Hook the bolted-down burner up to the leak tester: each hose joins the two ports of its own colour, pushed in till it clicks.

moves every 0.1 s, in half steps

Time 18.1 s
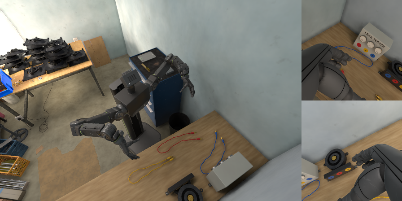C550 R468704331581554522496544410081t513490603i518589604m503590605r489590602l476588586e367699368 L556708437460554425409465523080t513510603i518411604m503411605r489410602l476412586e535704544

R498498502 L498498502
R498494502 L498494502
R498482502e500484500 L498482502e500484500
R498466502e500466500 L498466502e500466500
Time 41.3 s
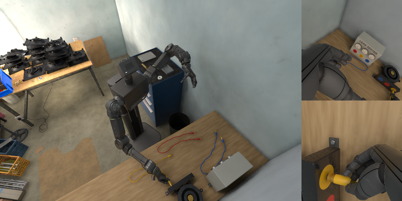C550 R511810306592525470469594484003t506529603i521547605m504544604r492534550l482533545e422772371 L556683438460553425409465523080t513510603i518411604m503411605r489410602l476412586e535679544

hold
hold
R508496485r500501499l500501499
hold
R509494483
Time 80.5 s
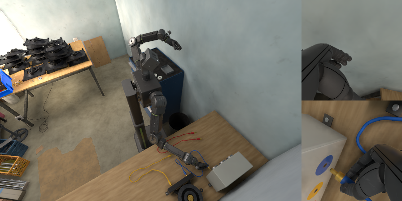C550 R589809331598519509486593466010t513525605i514548605m505547605r491536547l482536543e490776382 L552683556547554430437465431080t513510603i518411604m503411605r489410602l476412586e448679588

R497500491483488491500
R499500496
hold
hold
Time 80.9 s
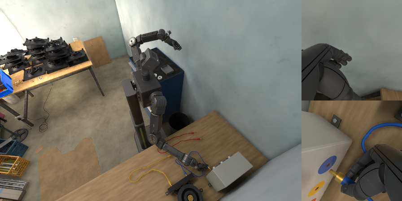C550 R589810331598516513491590458010t511525605i514548605m505547605r491536547l482536543e489776381 L552683556547554430437465431080t513510603i518411604m503411605r489410602l476412586e448679588

hold
R502498498509504505500
R505500497519506509500
R507500493525508512500
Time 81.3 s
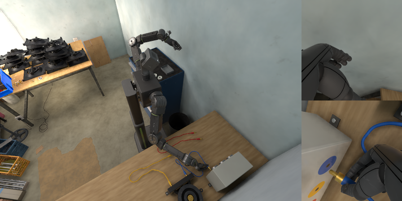C550 R590810330598517512488592462010t511525605i514548605m505547605r491536547l482536543e490775381 L552683556547554430437465431080t513510603i518411604m503411605r489410602l476412586e448679588

R507500491522508513500t500523491m499493497
R508498489515506510500
R506498487
R506498487
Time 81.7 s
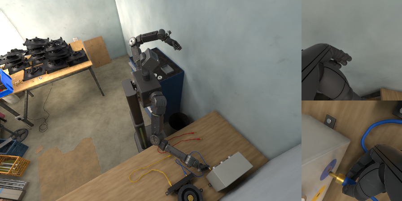C550 R591810329597522510482594472010t509525604i514547605m504548605r491536547l482536543e494774378 L552683556547554430437465431080t513510603i518411604m503411605r489410602l476412586e448679588

R506500487
Rt504523492i503485494
hold
R501496494500500498500t507523492i501487494
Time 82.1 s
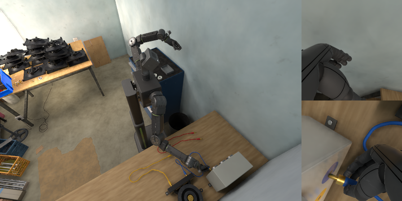C550 R591810328597523511481594473010t507526604i519546605m504549605r491536547l482536543e495774377 L552683556547554430437465431080t513510603i518411604m503411605r489410602l476412586e448679588

Ri498493497m500490496
Rt509523492i498495498m500489495
Rt510523492i499493497
hold
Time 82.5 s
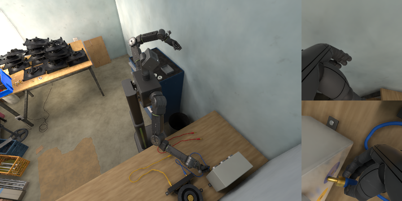C550 R592810327597522511482594473009t506526604i520545605m505550606r491536547l482536543e495774377 L552683556547554430437465431080t513510603i518411604m503411605r489410602l476412586e448679588

Rt511523492m500488494
hold
Rt512524492i497493497
hold
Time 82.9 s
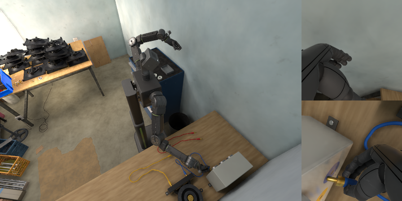C550 R592810327597522511482594473009t507526604i521545604m506550606r491536547l482536543e495774377 L552683556547554430437465431080t513510603i518411604m503411605r489410602l476412586e448679588

R498498500t513524492m498487494
R495498505t513524491i498491496m498487493
R492500513
R489500517t513524491m500489495
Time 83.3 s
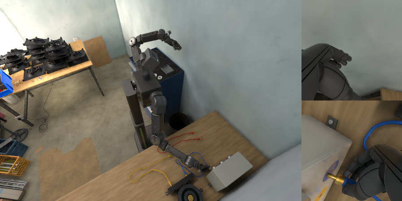C550 R591810328597522511482594472010t509525605i520546605m504549606r491536547l482536543e494774378 L552683556547554430437465431080t513510603i518411604m503411605r489410602l476412586e448679588

R489500517t510525491m501491496
Rt505525491i497487495m501494498
hold
Rt501523491i497485494m500493496
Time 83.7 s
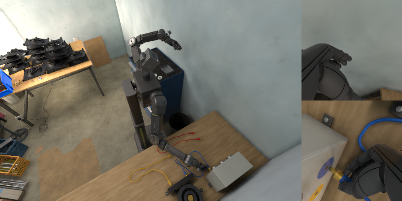C550 R590810330597522510482594473010t516526605i520549606m505547606r491536547l482536543e493775379 L552683556547554430437465431080t513510603i518411604m503411605r489410602l476412586e448679588

hold
R498500500m499491495
hold
hold
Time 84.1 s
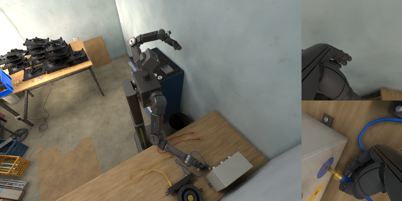C550 R590810330597522511482594473010t515526605i520549606m504548605r491536547l482536543e492775379 L552683556547554430437465431080t513510603i518411604m503411605r489410602l476412586e448679588

hold
R498500500t501522492m500492496
hold
hold
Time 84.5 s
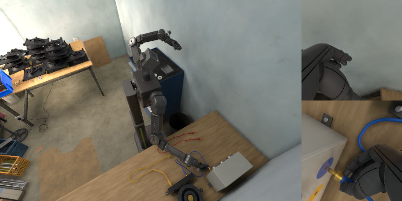C550 R590810330597522511482594473010t514526605i520549606m504548605r491536547l482536543e492775379 L552683556547554430437465431080t513510603i518411604m503411605r489410602l476412586e448679588

hold
hold
R504500499
R509502495
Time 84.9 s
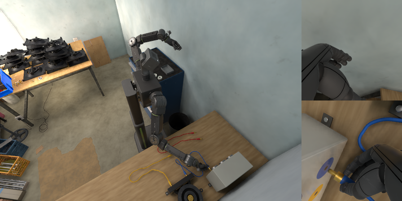C550 R590810330597522511482594473010t514525605i520548606m504548605r491536547l482536543e493775379 L552683556547554430437465431080t513510603i518411604m503411605r489410602l476412586e448679588

R510502489
R508500487
R504498486
R502498488
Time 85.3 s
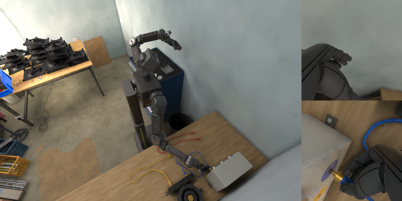C550 R592810328597522511482594473010t513525605i520548606m504548605r491536547l482536543e495774378 L552683556547554430437465431080t513510603i518411604m503411605r489410602l476412586e448679588

R499498492
hold
hold
hold
R500498498502512500500
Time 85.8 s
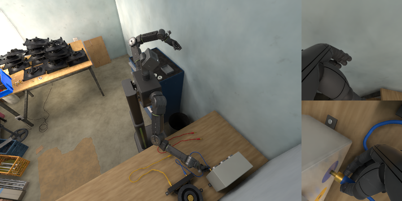C550 R592810328597522511482594473010t513525605i520548606m504548605r491536547l482536543e495774378 L552683556547554430437465431080t513510603i518411604m503411605r489410602l476412586e448679588

R500496498504524503500t502523491
R500496500504534503500
R500496500506538503500e506518527
R502498500506540503500
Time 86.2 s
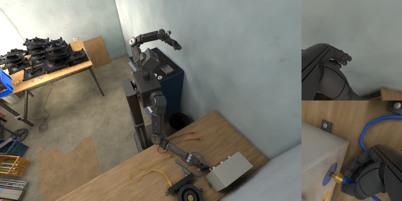C550 R592810328597523497476595478010t511526605i520548606m504548605r491536547l482536543e496776381 L552683556547554430437465431080t513510603i518411604m503411605r489410602l476412586e448679588

R502498500506538501500
R500498498502528500500
Rt506522492
R499496496500508500500
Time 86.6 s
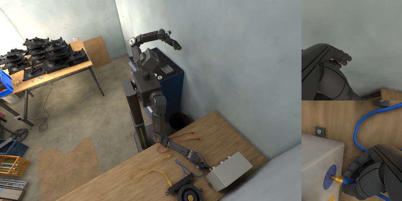C550 R592810328595525481472595484010t509526605i520547605m504549606r491536547l482536543e498779385 L552683556547554430437464431080t513510603i518411604m503411605r489410602l476412586e448679588

hold
hold
Rt508522492
R499498492t509532485i496482491m501485493r500500501
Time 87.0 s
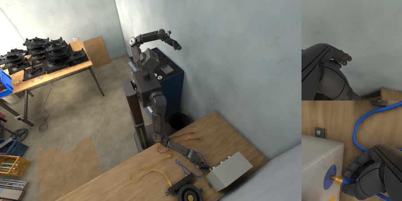C550 R592810328595525480472595485009t510526605i520547605m504549605r491536547l482536543e498779385 L552683556547554430437465431080t513510603i518411604m503411605r489410602l476412586e448679588

R502496486t510536481i495480489m500483491
R505496481t510538479i495478488m498481489
R510494477i494479489m495480488r500501500
R510494477m496480489
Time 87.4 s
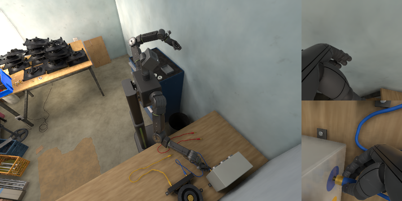C550 R592810326595525480472595485008t510526605i520545605m506548605r491536547l482536543e499779384 L552683556547553430437465431080t513510603i518411604m503411605r489410602l476412586e448679588

R514496474
R516496476t512539479m498481491
Rt509539478i495481490m498481489
hold
